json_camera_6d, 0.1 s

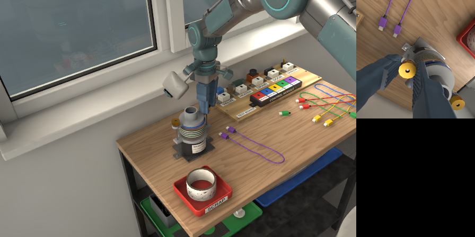R 86 -32 1067, 4 83 56, -55 49 -67, 25. Camera 783, -8 -79 -61
{"arm": {"position": [0.086, -0.032, 1.067], "rotation": [0.833, 0.282, -0.477, -0.552, 0.490, -0.675], "gripper": 0.025}}

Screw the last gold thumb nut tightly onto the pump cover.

{"arm": {"position": [0.081, -0.036, 1.071], "rotation": [0.440, 0.525, -0.729, -0.898, 0.268, -0.349], "gripper": 0.000}}
